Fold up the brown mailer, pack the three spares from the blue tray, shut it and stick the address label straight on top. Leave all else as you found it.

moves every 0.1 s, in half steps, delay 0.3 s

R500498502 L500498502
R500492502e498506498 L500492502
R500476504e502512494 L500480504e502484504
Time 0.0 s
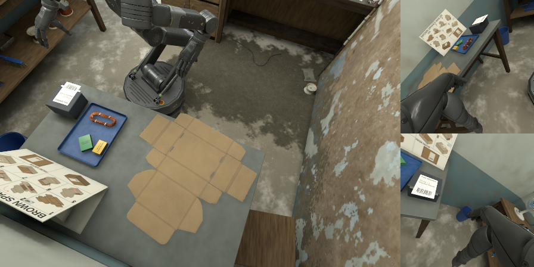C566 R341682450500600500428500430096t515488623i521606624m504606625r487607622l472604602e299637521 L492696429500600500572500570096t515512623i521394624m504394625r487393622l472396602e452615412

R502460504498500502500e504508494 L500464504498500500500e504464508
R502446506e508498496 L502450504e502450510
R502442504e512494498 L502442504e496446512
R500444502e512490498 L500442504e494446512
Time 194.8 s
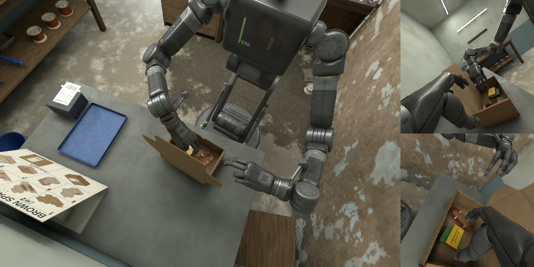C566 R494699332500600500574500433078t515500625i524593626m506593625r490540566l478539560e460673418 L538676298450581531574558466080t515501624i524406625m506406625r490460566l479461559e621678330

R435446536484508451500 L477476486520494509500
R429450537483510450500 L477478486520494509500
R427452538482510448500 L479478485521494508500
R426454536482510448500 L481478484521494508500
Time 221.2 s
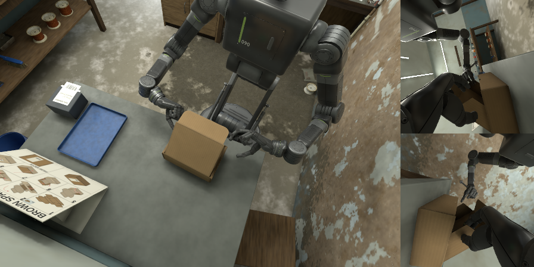C566 R483696345514530406597476507001t515536624i523553625m506553625r490543556l478542551e477694458 L545694326410531470538524411063t515492624i524414626m507414625r490460566l478461559e650694369

L496462490537474461500
L494460490538474460500
L493460488538476460500
L488462489540474461500
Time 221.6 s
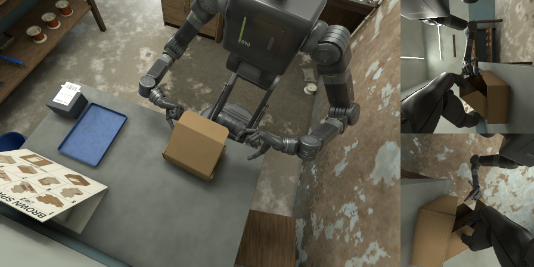C566 R483696345514530406597476507001t515536624i523553625m506553625r490543556l478542551e477694458 L550687322423555467555531422072t515496624i524410625m507410625r490460566l478461559e659685361

L486464490538474462500
L481464493536472463500
L477462493534468464500
L465462496530460469500
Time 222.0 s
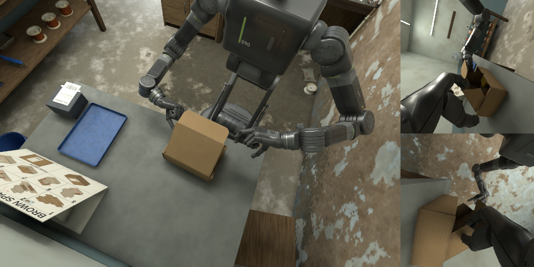C566 R483696345514530406597476507001t515536624i523553625m506553625r490543556l478542551e477694458 L549681320448582474576530442072t515496624i524410625m507410625r490460566l478461559e659674345

Rm500496498 L457462499526454474500
L447464502523450476500
L444466504521448477500
L440470506521448477500
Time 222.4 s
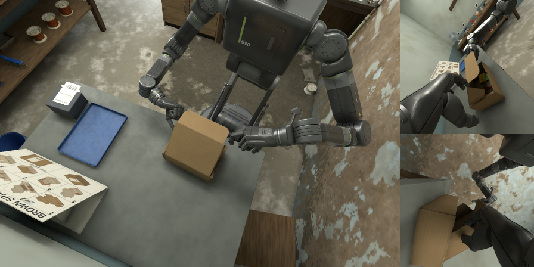C566 R483696345514530406597476507001t515536624i523553625m506553625r490543556l478542551e477694458 L545674319475596485593520470072t515496624i524410625m507410625r490460566l478461559e647669331

L441476508521450477500
L439486512520448478500
L436494518516446481500
L435504524514446482500e399476492
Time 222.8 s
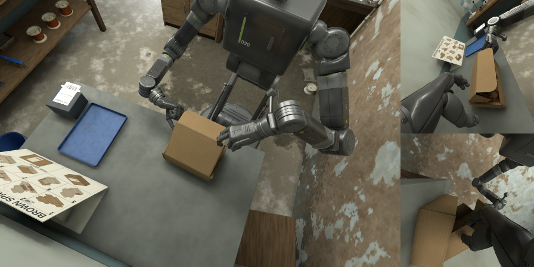C566 R483696345514530406597476507001t515536624i523553625m506553625r490543556l478542551e477694458 L534668321495600495600505507072t515496624i524410625m507410625r490460566l478461559e627666321

L434510530512444481500e413456488
L436514530512444481500e421438486
L436516530510444482500e421432490
L438518529512446481500e420438500
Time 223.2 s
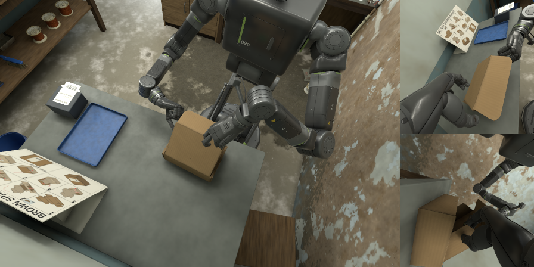C566 R483696345514530406597476507001t515537624i523553625m506553625r490543556l478542551e477694458 L521668325510599509589488543072t515496624i524410625m507410625r490460566l478461559e605662318

L441516527511450484500e423446508
L464508518506468491500e453468508
L487502506e482488504
Rt507514495m499495497 L502498499500498500500
